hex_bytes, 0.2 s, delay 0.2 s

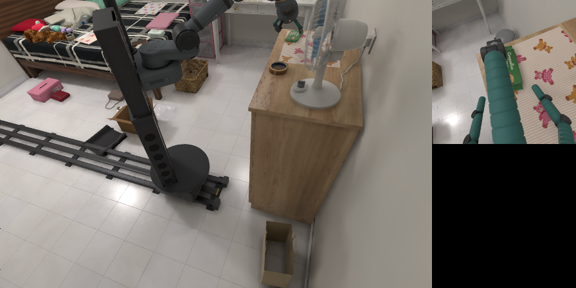R 371 586 1382, 34 67 66, 93 -36 -11, 128. Base. Camera 1632, -6 75 66, 100 9 0

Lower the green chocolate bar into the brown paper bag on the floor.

7F78439627EA80280F000800800800
